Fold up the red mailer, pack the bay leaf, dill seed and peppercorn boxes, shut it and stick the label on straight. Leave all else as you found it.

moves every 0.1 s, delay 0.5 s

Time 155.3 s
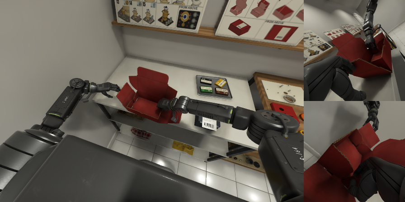C555 R517653340502597523412491546000t515531590i516542592m506538550r491536547l482535543e591582279 L443636357548587509414549484053t512494604i517428605m503428605r490428602l477427592e398601279 E518555

L524493488l500499500e492484504
L527497486i500499500
L529502486500500498500
L530509486l499498499
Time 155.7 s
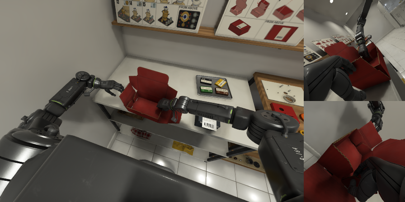C555 R517654340502597523412491546000t515531590i516542592m506538550r491536547l482535543e591582279 L449633356549587497413549507053t512494604i517429605m503428605r490428602l478430593e398592290 E518555

L529515486500500497500l499498499
L527520487500500496500
L524523489499500495500l500499499
L520525490499500495500
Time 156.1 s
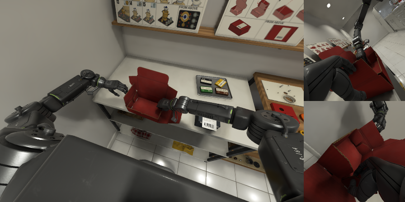C555 R517654340502597523412491546000t515531590i516542592m506538550r491536547l482535543e591582279 L456631352549587495414550510053t512494604i517429605m503428605r490428602l478429593e396588291 E518555

L515526493499500495500i501499501
L510525495l499498499
L506518497500500498500
L504511498i501502500m500501500
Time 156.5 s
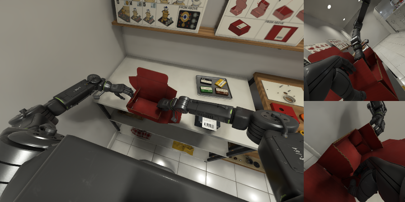C555 R517654340502597523412491546000t515531590i516542592m506538550r491536547l482535543e591582279 L464637349553585495416553509053t512494604i517428605m503428605r490428602l478430593e398592290 E518555

hold
Lt500494500i500500499r500503500l499497498
Lt501490500i499501500m500502500l499497498
Ll499497498
